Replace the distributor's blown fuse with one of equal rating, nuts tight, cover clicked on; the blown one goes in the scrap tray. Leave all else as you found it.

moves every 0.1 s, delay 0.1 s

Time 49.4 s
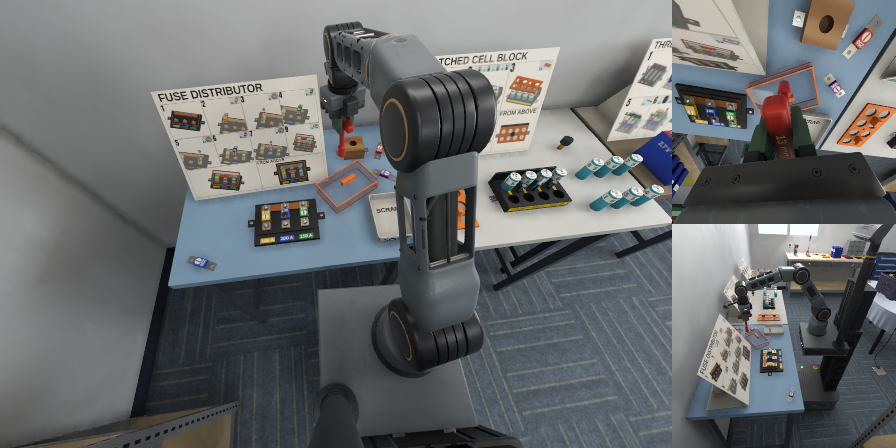C561 R502614386500600501591500542020e528547309 E496560

R470503465500548500500
R469504468500547500500
R467505469500548500500
R466506470500548500500
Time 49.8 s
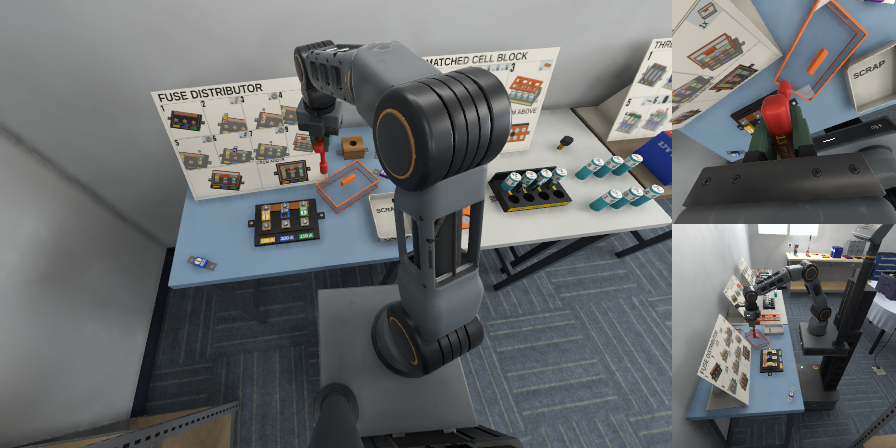C561 R487616369500600500593500463020e524541297 E496560

R465508473500548500500
R465510475499547500500
R463513477500547500500
R465514479500544500500
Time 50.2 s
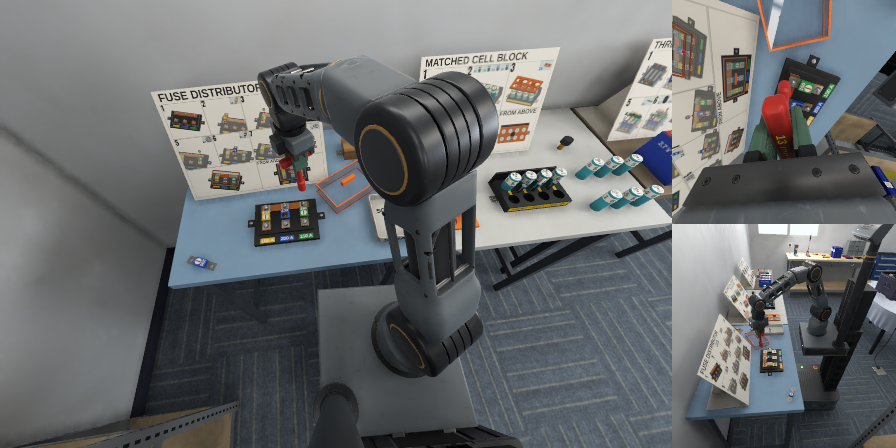C561 R471621358500600500546500411020e519542294 E496560

R472514484500532500500
R480512490500519500500
R490507495
R497501499500502501500
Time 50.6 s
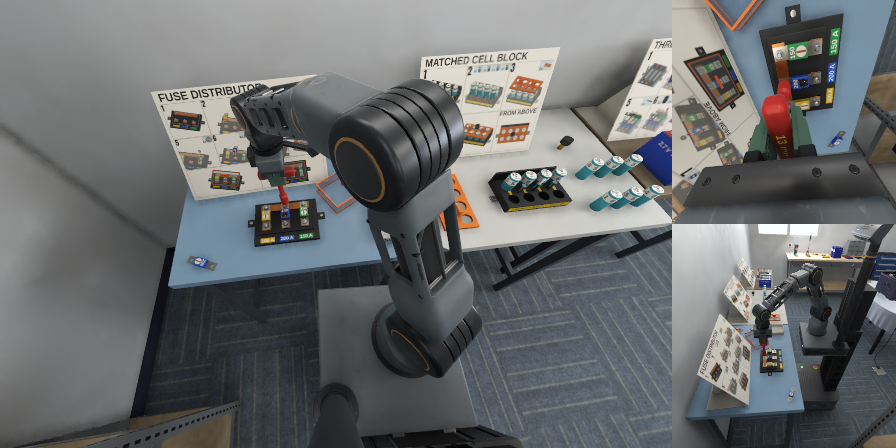C561 R462626353501600500515500401020e515543295 E496560

hold
hold
hold
hold
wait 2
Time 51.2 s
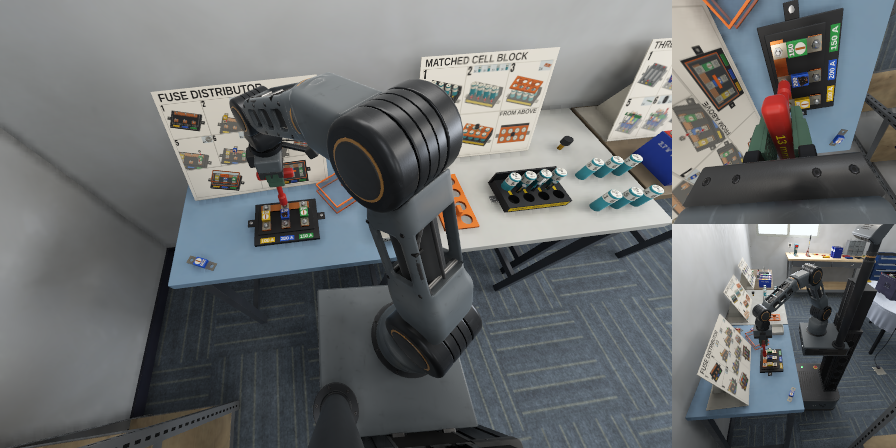C561 R462626353500600500514500401020e515543295 E496560

hold
R500502500
R500504501
R500507501
R501508500
R501508499
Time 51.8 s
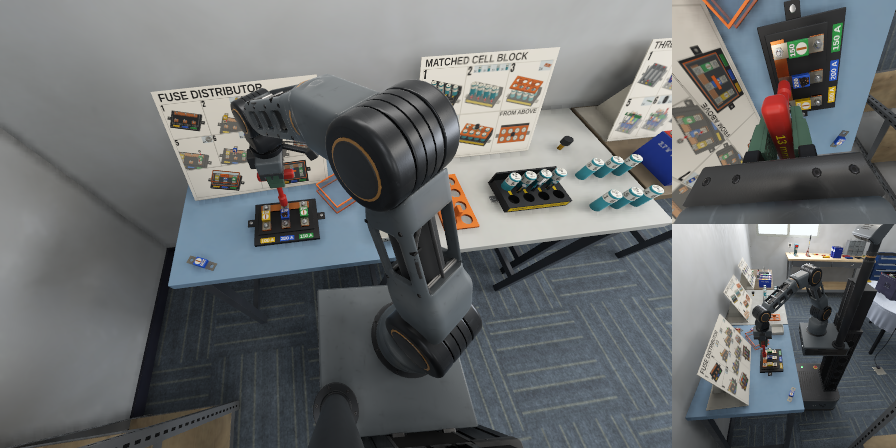C561 R462628353500600500514500401020e514544295 E496560

R500507500
R500504500
R500501500
hold
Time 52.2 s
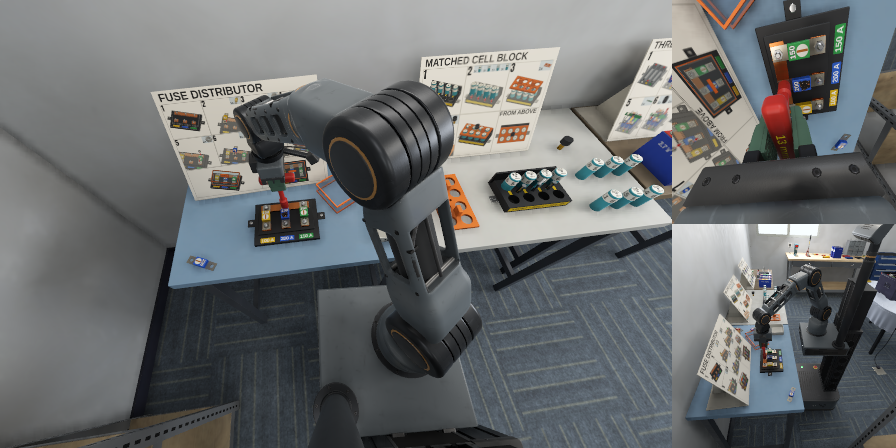C561 R462631353500600500514500401020e513544296 E496560

hold
R500500500500483500500
R500499500500464500500
R500499500500452500500
